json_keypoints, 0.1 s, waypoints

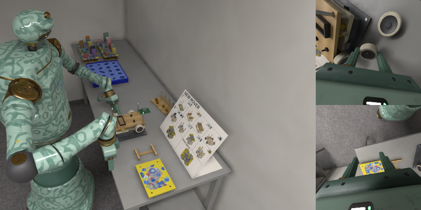R 376 -366 223, 1 0 -100, -26 97 0, 62. L 398 178 51, 32 -39 -86, -45 73 -50, 50. Base. Camera 447 -1028 1008, 14 79 -59, 99 -13 6
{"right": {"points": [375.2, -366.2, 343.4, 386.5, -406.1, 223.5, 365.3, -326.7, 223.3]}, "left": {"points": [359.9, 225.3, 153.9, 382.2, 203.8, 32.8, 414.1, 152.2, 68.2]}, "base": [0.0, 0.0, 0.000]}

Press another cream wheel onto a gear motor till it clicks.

{"right": {"points": [375.0, -367.5, 342.8, 385.9, -406.5, 222.6, 365.1, -327.0, 223.0]}, "left": {"points": [355.1, 248.7, 137.6, 369.2, 171.9, 42.0, 416.1, 161.4, 75.1]}, "base": [0.4, 0.3, 0.000]}
